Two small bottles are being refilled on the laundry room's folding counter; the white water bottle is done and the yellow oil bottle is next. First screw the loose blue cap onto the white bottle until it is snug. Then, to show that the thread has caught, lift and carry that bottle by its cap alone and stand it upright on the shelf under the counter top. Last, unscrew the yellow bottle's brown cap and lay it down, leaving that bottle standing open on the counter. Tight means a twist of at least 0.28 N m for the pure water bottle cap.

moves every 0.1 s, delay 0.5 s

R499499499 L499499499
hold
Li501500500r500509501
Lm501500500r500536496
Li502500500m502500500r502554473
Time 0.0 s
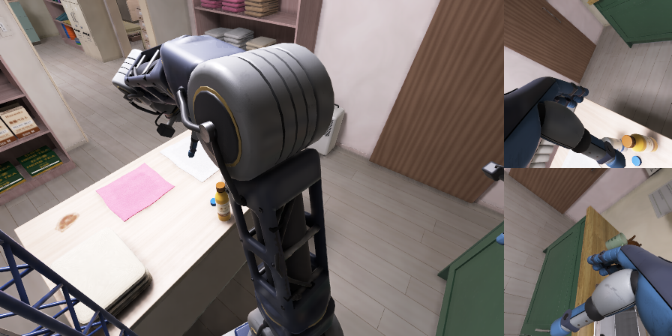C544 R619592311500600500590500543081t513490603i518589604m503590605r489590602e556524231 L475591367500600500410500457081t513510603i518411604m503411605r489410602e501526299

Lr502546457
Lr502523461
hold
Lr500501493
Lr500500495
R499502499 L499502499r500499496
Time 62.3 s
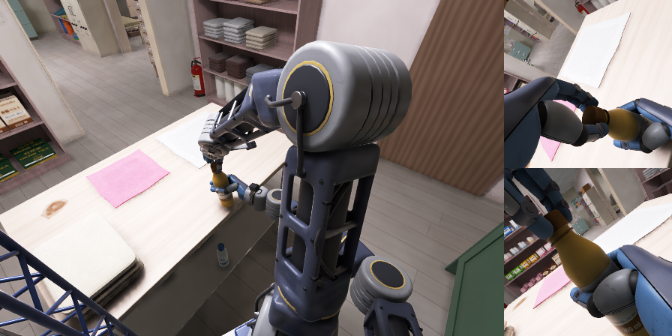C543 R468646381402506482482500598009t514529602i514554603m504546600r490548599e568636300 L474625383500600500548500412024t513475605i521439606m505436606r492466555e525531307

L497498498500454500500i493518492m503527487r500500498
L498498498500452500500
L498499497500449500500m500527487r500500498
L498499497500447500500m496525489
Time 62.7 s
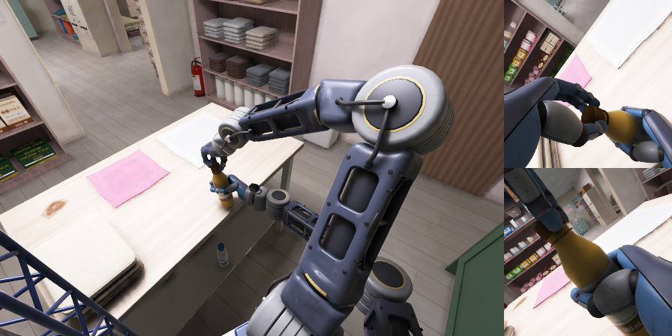C543 R468646381402506482482499598009t513529602i514554602m504547601r490548599e568636300 L474625383500600499583500444019t514472603i523443605m503438605r492466553e552545320

L498500497500447499500
Rt508530486i503486496 L499501496500450499500t502474482i500513495m497515494r500499498
Rt504530486r500495498 L500500498500458499500t502483489m500505499e467516523
L500498500500471499500t503481487i499518493m500506499
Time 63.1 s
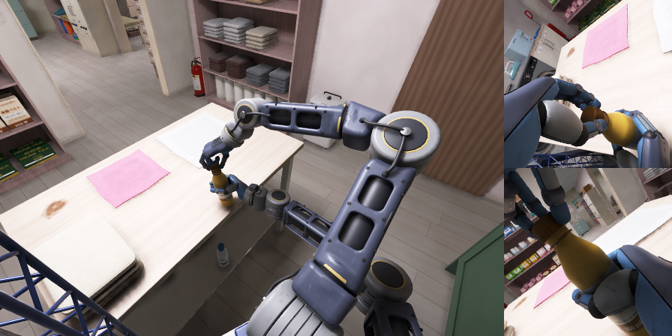C543 R468646381402507482482499598008t511529601i514553602m504547601r490550600e568637300 L474625383500600500600500508017t514471603i521446605m508437606r492466551e567572337

L499495500500486499500m500506497r500499499
L500495500501496499500t503485490i496513495m500510495r500499499
Rt500530486 L500497500m500512494
Li497511495r500499500
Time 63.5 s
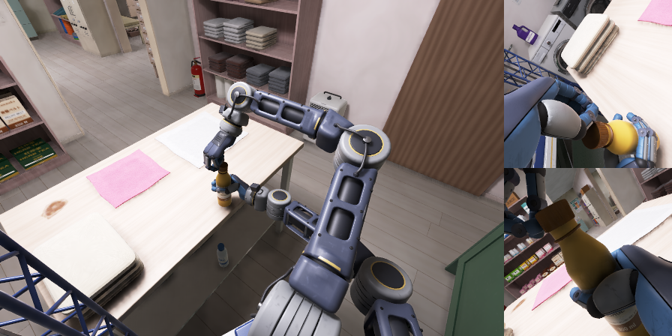C543 R469646382402506483483500599007t515529601i514550601m504547601r490549600e568637299 L474625383499600500565501576000t515453596i518449603m504456599r492466549e557587351

R500499499500500500500 L500499499500500500500t504487490i498511495m499513493r500499500
hold
R498499498 Lt505488491i499511494
Lt504488490
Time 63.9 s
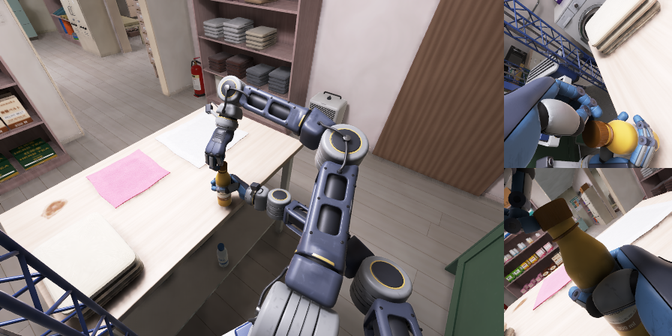C543 R469646382402505482482501598008t516529602i517551602m504548601r490550599e568637300 L474624382499600499541501591000t514445593i519458601m505454601r491465547e550589355

Lt504488491i500511493
Rt499530487 L498498500t504489492i502509494
L494495498t503502501i504500498m501503497r500501502
L490491497501501499500t499529512i506484503m501487503r500502505
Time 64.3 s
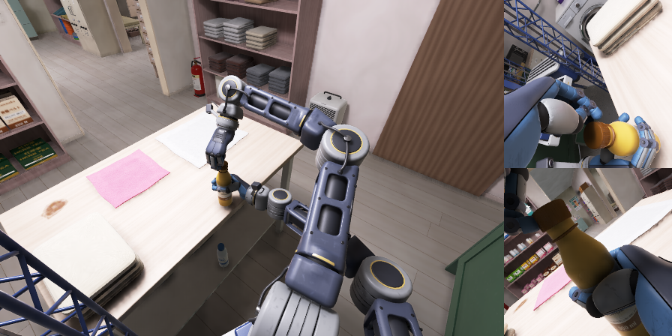C543 R470646382402504482482502598008t516529601i517551602m504548601r490550599e568637300 L474623382498600499541502591000t513443593i519460601m503456601r491464547e550589355

L493486498501503499500t496546514i506469504m502474504r500502505
L500484499501506499500t495547513i506471503m501477504r500501505
L505488501501511499500t498540506i504476501m501481501r500501505
L507493502500516499500t502518500i501490500m501492500
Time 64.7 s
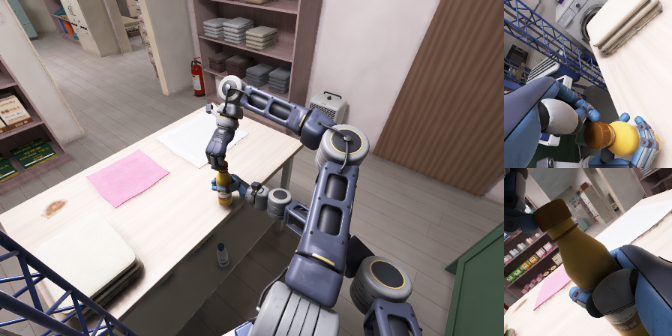C543 R470646382402504482482502598008t515529602i517551602m504548601r490550599e568637300 L474623382498600499541502591000t510443593i515462599m503456601r491464547e550589355

L508496502500518499500t503507500i499496501
Rt503530485i500485495r500495499 L508498502501517499500t502502499i498500501m501499500
L508500502501516499500t502500499i498501501e517497489
Rt503530486m500499499 L508500502501515500500
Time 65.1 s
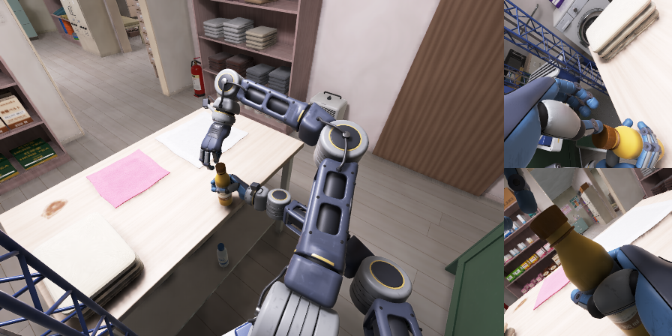C543 R469646382402505482482502598009t512528602i517551602m504548601r490551599e568637300 L472618382499600500545501589027t507477606i522437603m504436605r492466552e549585354

Rt503529487i499486496 L505500501500509500500t501500499i499501501
hold
Lt501499499
Lt502499499i499501500
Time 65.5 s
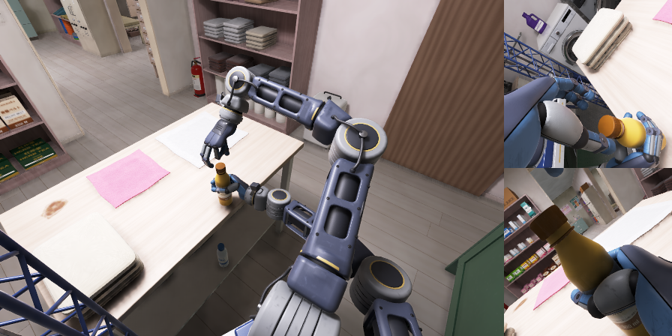C543 R469646382402505482482502598009t512528602i517551602m504548601r490551600e568637300 L476617383500600500566500575053t510494606i523427604m505428605r492467556e556581349

L499500498t501498499i499505500m500504500
L497504496t501496500i499504501
L496509495t501494500i499504501m500503500
L497511495t501482498i499509500m500508499r500500498
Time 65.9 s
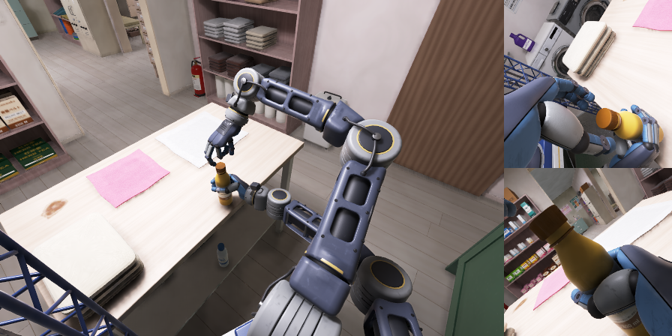C543 R469646382402505482482502598008t512529601i518552602m504547601r490552600e568636300 L478617384501600500576499565052t511493605i521429605m505429605r492467556e560580347

Rt504529487m500499499 L497512496t500495500i500503500m500503500r500500499
L498512497t500503500i500499500m500500501r500499500
L499510497500500501500m500497501r500500501
L499505498
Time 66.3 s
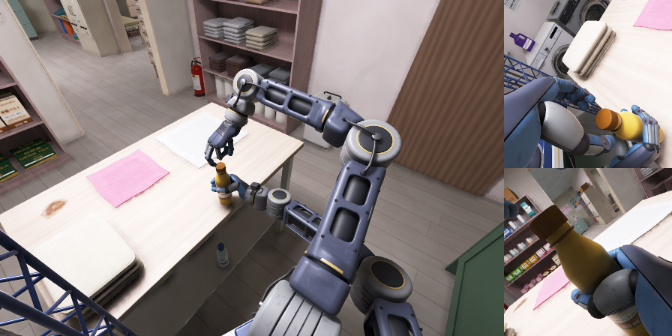C543 R469646382402505482482502598008t512529601i518552602m504547601r490552600e568636300 L478618384501600500576499565047t512491604i520432605m505431605r492467556e560581347

L499501499
hold
L500499499
Lt500494500i500505500m500505500
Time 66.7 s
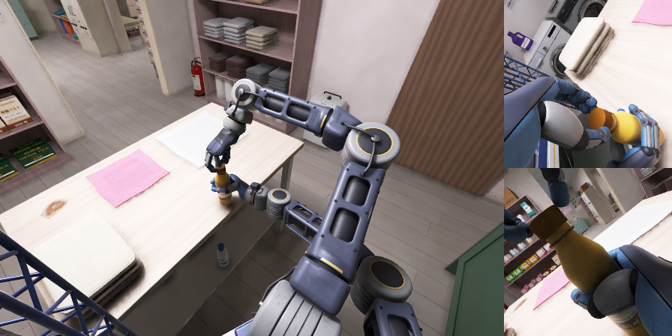C543 R469646382402505482482502598008t512529602i518552602m504546600r490552600e568636300 L477623382501600500576499565034t513482604i520436605m505436605r492466555e561583347

L500499500
L501498500500499500500i500505500m500505500
Rm500499499r499495498 Lt500496500i500506500m500506500
L499499499t500496500i500506500m500506500
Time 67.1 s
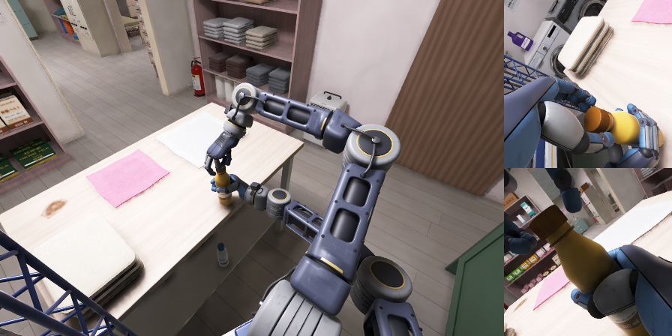C543 R469646382402505482482502598008t512529602i518552602m504546600r490552600e568636300 L476625382500600500576500565042t513488604i520434606m505434606r492466555e562584347

Li500506500m500506500
Lt500496500m500506500
Lt500496499i500503499m500503499
L500499499500498499500t501485496i499508498m500507497r500500498
